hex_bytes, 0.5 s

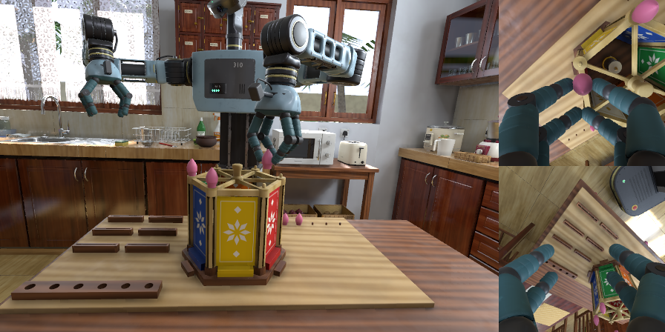R -397 5 716, 11 99 -12, 72 0 69, 60, tips 19 -38 131, 19 38 131, -19 38 131, -19 -38 131. L 51 78 491, -4 100 -4, -81 -1 59, 17, tips 19 17 130, 19 -16 131, -19 -6 127, -19 7 127. Base. Camera 347, 1 20 98, 100 -4 0

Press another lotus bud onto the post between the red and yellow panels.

8038077FC80080080074C80080080080080080080080080080080080080B7FF879800800800FA0800800800800800800800800800800800800800800800
